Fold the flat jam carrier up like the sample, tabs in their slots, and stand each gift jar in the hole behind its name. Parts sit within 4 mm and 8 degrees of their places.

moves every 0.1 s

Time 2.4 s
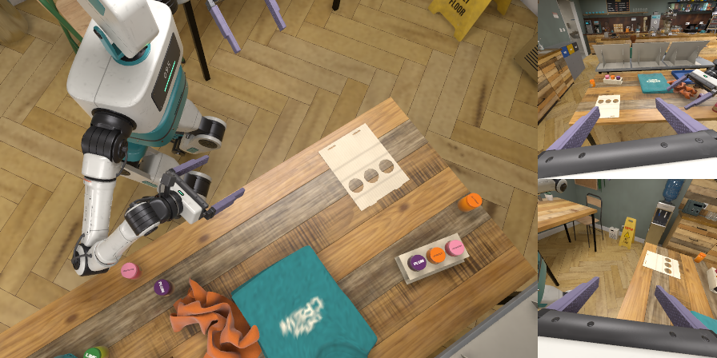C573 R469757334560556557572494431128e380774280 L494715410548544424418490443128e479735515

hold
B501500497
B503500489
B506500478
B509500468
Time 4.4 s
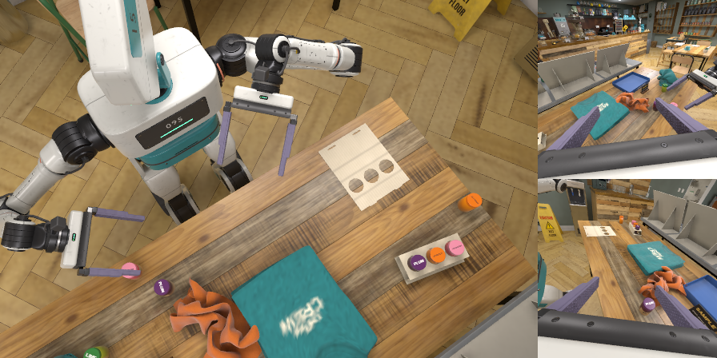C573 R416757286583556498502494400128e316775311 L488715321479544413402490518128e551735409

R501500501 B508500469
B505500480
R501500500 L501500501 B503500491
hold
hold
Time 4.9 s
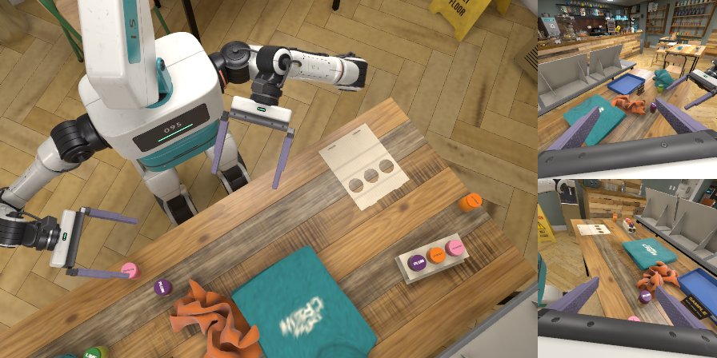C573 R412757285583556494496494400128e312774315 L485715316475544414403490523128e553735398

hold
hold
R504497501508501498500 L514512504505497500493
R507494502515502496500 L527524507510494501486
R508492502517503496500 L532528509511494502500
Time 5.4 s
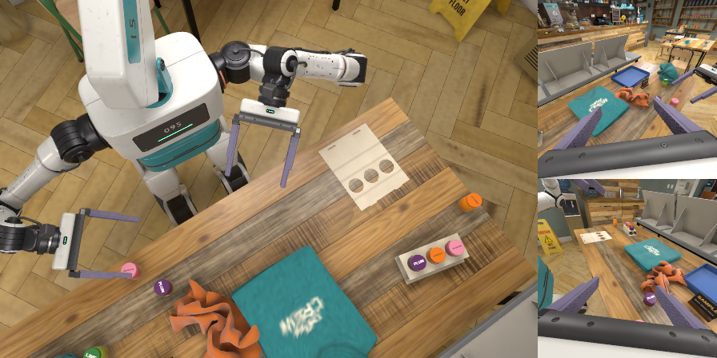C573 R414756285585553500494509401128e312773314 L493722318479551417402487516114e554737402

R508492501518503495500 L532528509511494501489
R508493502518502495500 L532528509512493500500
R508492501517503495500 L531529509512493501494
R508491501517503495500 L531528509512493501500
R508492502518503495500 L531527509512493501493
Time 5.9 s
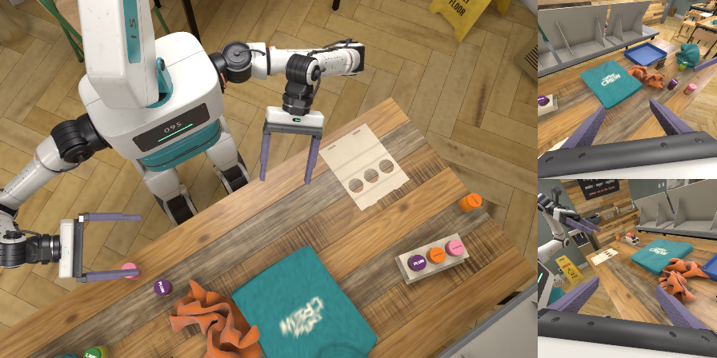C573 R418751286589543512492543410128e311770313 L511737323488568428401483501094e555741414

R508492501518503495500 L531528509512493501500
R508492500517502495500 L532528510511493500493
R508492500517502495500 L532527510511494500500
R508492501517503495500 L531527510512494501493
R508491501517503496500 L530527510512493501500
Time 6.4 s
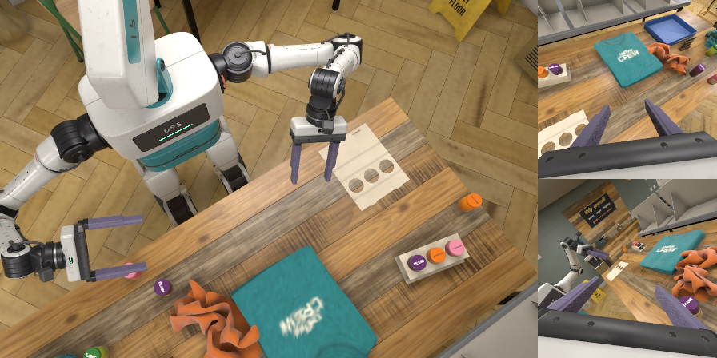C573 R423747286594529520493571430128e312769312 L528753328494583444403483485080e554743421

R507491500518503496500 L530527510511493500493
R507492499518503495500 L531527510511493500500
R508492500517503495500 L531526510511493501493
R508491500517503495500 L531527510512493501500
R508491500517502495500 L531527510512493500493
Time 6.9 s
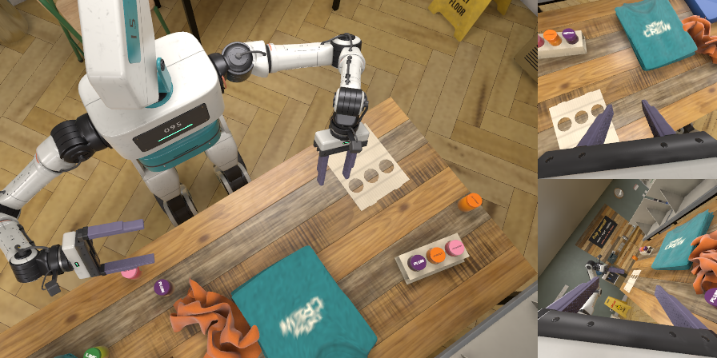C573 R427742286597513522498591459128e312771313 L545768334498593463406486469059e554745422

R507491499517502495500 L530526510511493500500
R507491499518503495500 L530526510511493500493e501500496
R508492499518503495500e499503504 L530525511511494501500
R507491499517503495500e499501505 L530524510511494501493e500504491
R507491499517503496500e500503504 L529525510511493500500
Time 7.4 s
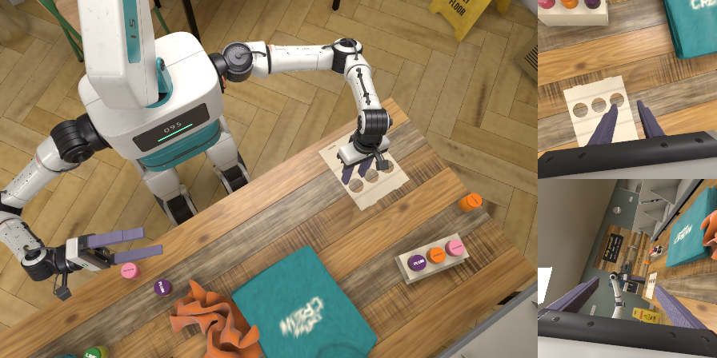C573 R431737286598496519505599492128e312773314 L562782340500599483411492455045e554746419

R507492498518503496500e501505503 L527525510511494500496
R507492498517503495500e500503503 L524520508509495500500
R507492499517502495500e499502503 L520517507508495500497
R507492498517502495500e500502502 L515513505506496500500
R506493498515503496500e499501503 L511509504504498499500
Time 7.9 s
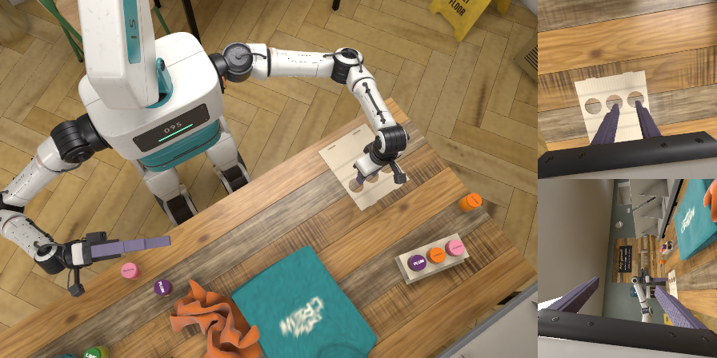C573 R435732284598482511515596524128e312774315 L573792343499600499415499447038e554749413

R504496499510502498500 L506505502502499499500e500497500
Le501494500
L501500500
R500499500500500499500 L501500500
hold
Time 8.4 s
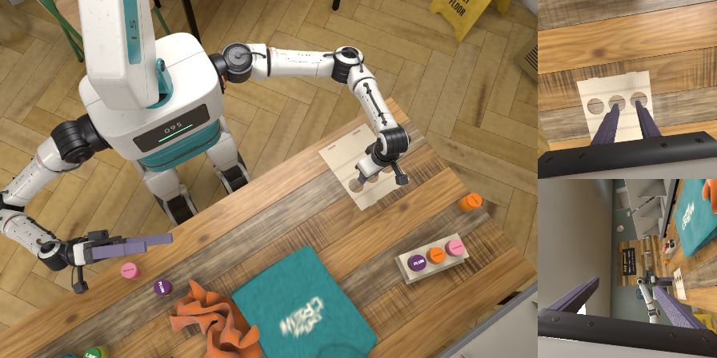C573 R436731284598480508517594530128e312775316 L574793344500600500416500446038e554748413

R500500500500500500500
hold
hold
L500515500
L500530500
L500528500
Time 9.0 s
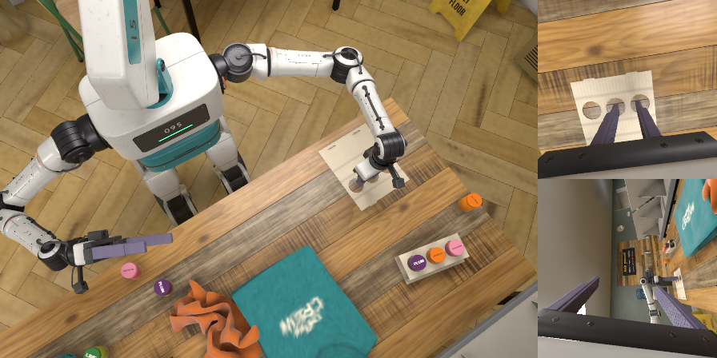C573 R436731284598480508516594530128e312775316 L574801344500600500416500446038e554750414

L500518500
L500509500
hold
hold
L500501501500500500488
L500501501500500500462
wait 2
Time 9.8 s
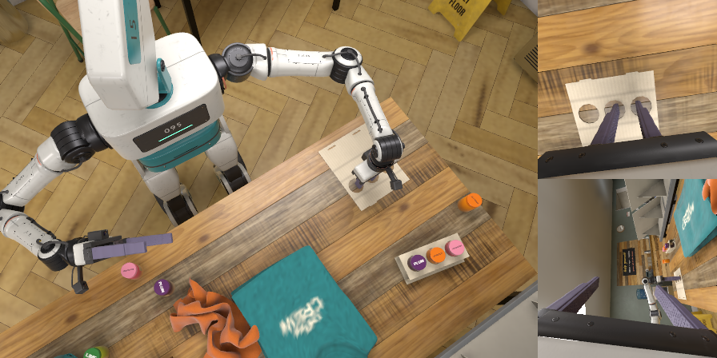C573 R436731284598480508517594530128e312775316 L574804344500600500416500446037e554751415

hold
L500501500
hold
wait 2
L500487500
L498474498
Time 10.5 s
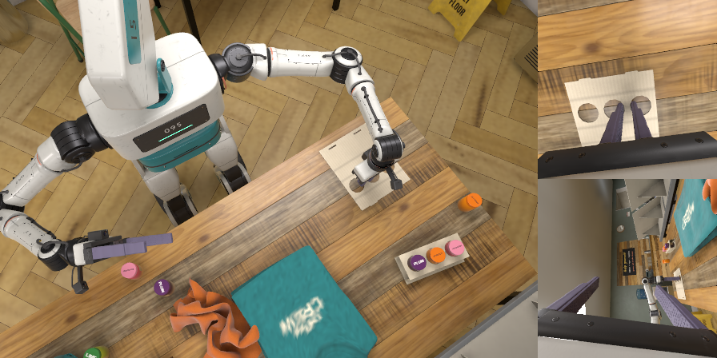C573 R436731284598480508516594530128e312775316 L575802344500600500416500446019e554750415

L487466492496503500500
L475466486492506500500
L465470482489508500500
L459475479487509500500e500493506
L457478477487509500500
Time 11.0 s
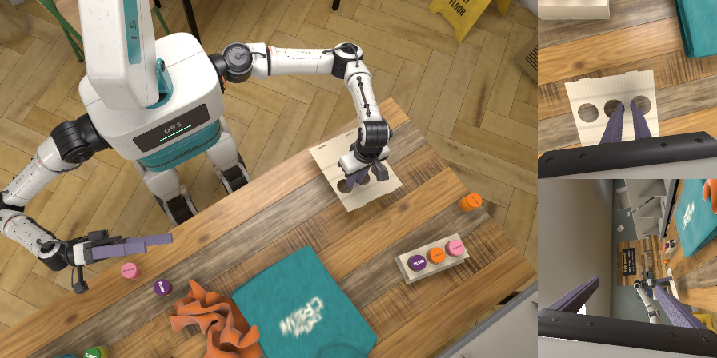C573 R436731284598480508517594530128e312775316 L560785336501599484410493457019e554747416

L457478477487510501500
L456477477486510501500
L456477477486510500500
L456477477486510500500
L456477477486510500500
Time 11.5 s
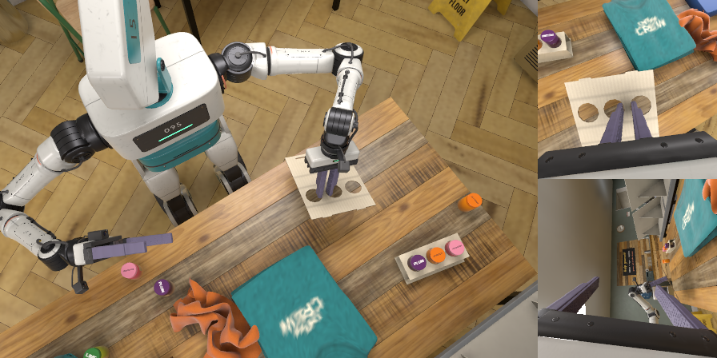C573 R436731284598480508517594530128e312775316 L535772323496591459404486477019e554746415

L456476477486511500500
L456476477487511500500
L456476478487510501500e500498484
L456476478486510500500
L456476478486510500500
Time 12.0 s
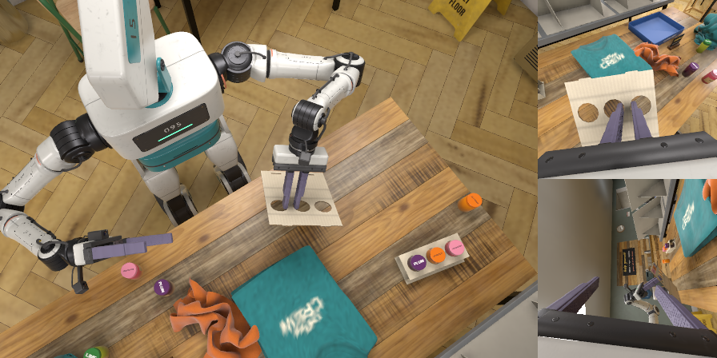C573 R436731284598480508516594530128e312775316 L511759311486578439401484501018e554746406

L456476478486510500500
L456475479486510500500
L456475479486510500500
L456475479486510500500
L455475480486510500500
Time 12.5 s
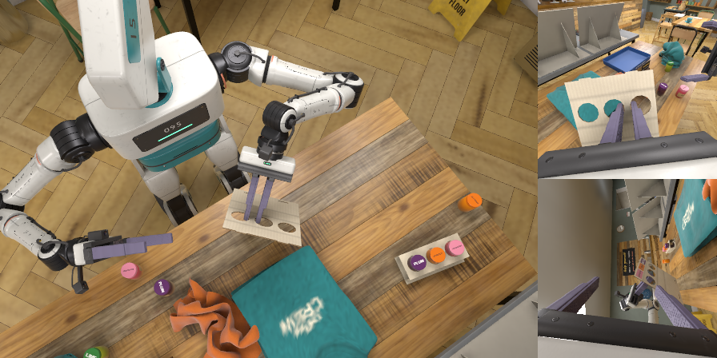C573 R436731284598480508516594530128e312775316 L486745299474560425404487524018e552746390

L455475480486510500500
R502500500 L456475480486510500500
R516499496 L461478482488509500500
R531497493 L466481485489507500500
R535496492 L470483487490507500500
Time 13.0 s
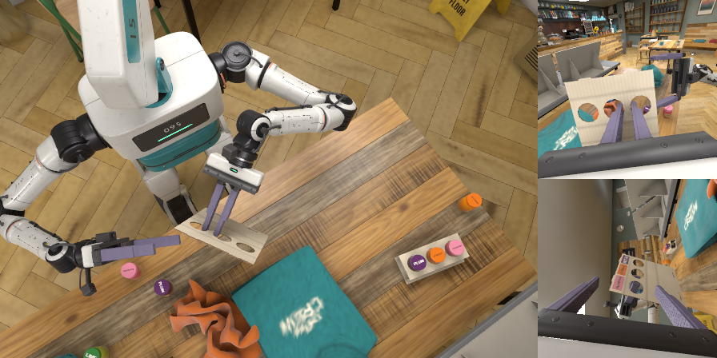C573 R443731283598480509516594530128e315772309 L463732289460542418409496542018e545746374

R532497492 L474485489492506500500
R523498494 L481489492494504500500
R512499497 L491495497
R504500499
hold
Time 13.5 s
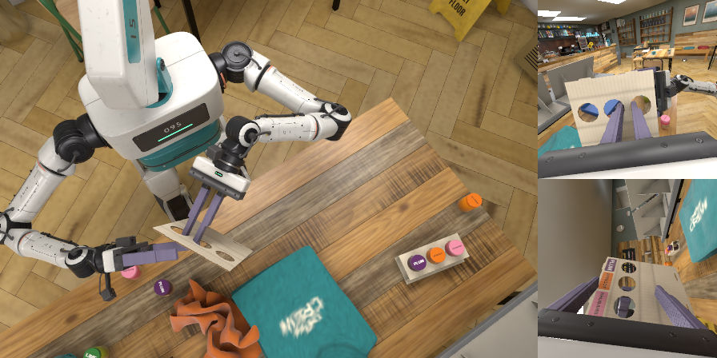C573 R454730280598480509517594530128e322770300 L455728286455534417412500548018e542746368

hold
R500500500
hold
R502498504
R506495511
R508494515
R508494515
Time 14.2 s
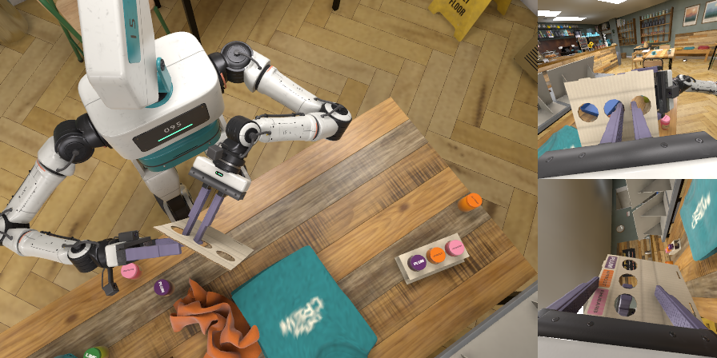C573 R456728284598480508517594530128e322768298 L455727286455534417412500548018e542746368

R508494517
R508494518
R508493520
R508493521
R507495518499497500476
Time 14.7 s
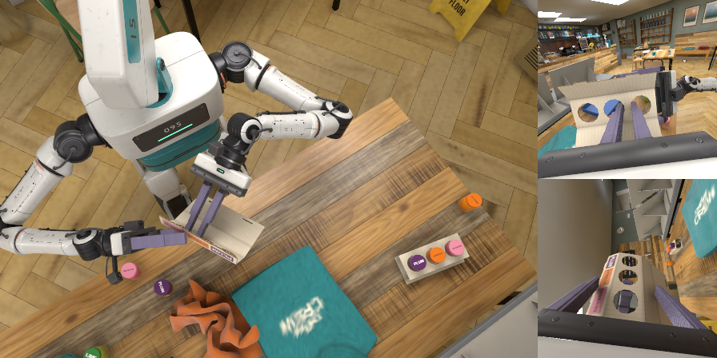C573 R459726289598481506517594530128e322761296 L456726287455534417412500547018e542746369

hold
R502498508499497499490
R501499504500498499490
R500500500500499500490
R500500500500499500490
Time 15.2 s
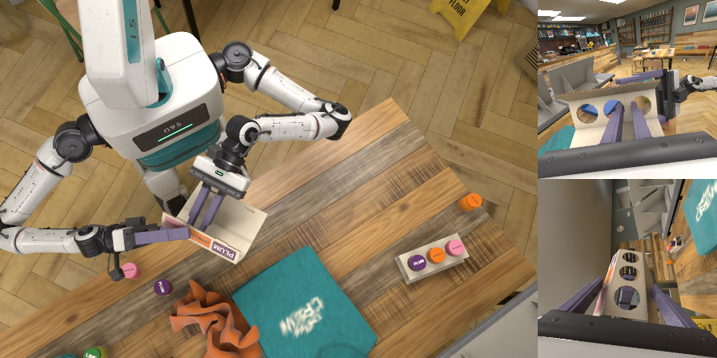C573 R459726290598481507516594530118e322760296 L455727286455534417412500548018e542746368

R500499502500498499490
R500500499500499500490
R500500500500500500490
R500499500500500500490
R500499501500500500490
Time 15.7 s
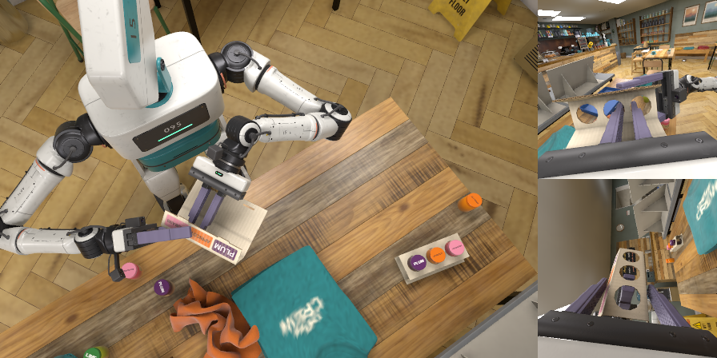C573 R459725291598481508516594530090e323761295 L455728286455534417412500548019e542746368

R499500499500500500490
R499500500500500500490
R500500499500500500490
R500500499500500500490
R500501499500500500490
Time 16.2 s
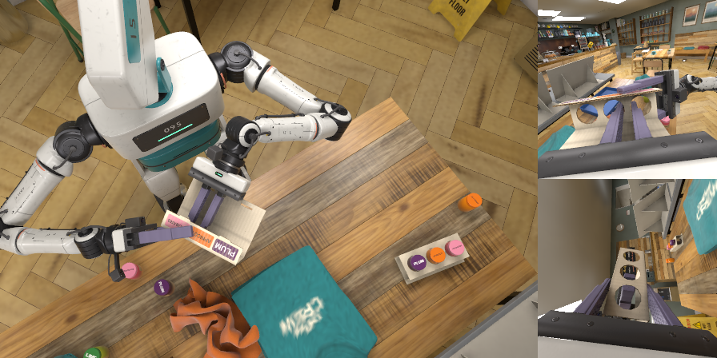C573 R460725291598481508516594530075e323761295 L454728286455534417412500548019e542746368

R499500499500500500490
R499500499500500500490
R499500498500500500490
hold
hold
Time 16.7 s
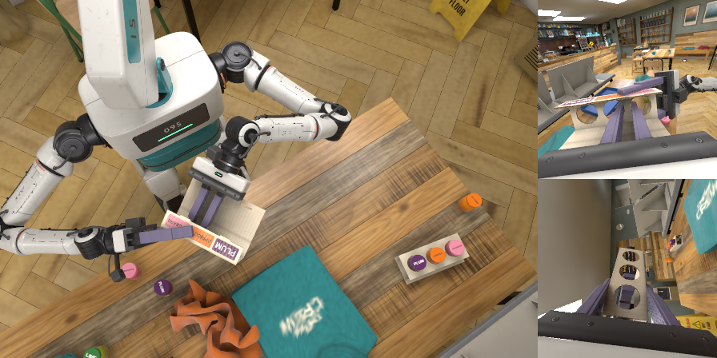C573 R460726291598481509516594530072e323762295 L454728286455534417412500547019e542746368

L501500501500501500514
hold
hold
R499499499
hold
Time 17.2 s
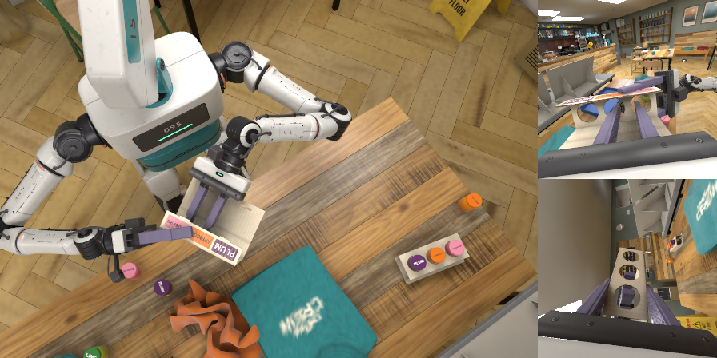C573 R459725291598481509516594530072e323762296 L455728286455534418412500548033e542746368

hold
R497502494 L504496507502498503500
R492507484 L511491521505495510500
R487511475 L517486533507494514500
R483512469e501525512 L521484538509494516500
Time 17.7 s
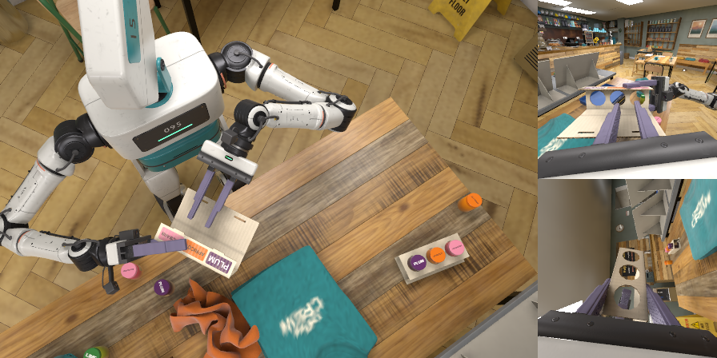C573 R455729282598481509516594530072e322767298 L460723296455534417411482541033e545746374

R481506475 L517487531513491522490
R479494491 L508495515519486534500
R477485502 L501499503523483542500
R477482506 L499500500524482544500
R485485508 L500500499524481544500
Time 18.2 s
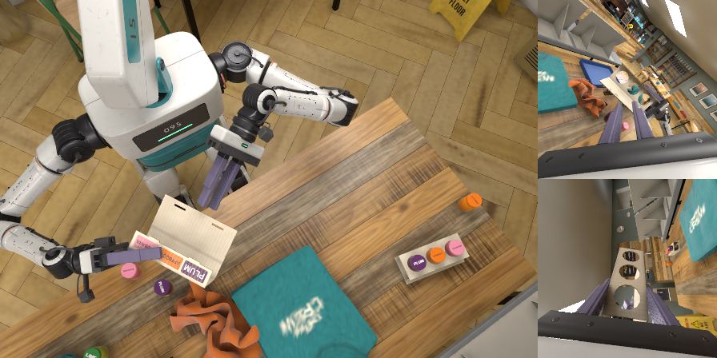C573 R443724280598481508516594530072e316767305 L464721302455534418442418498023e547747378

R497490511 L500500500524481545500
R504494511 L501500500519485535500
R506495511 L500500500510492518500
R504497507 L499500499503497506500
hold
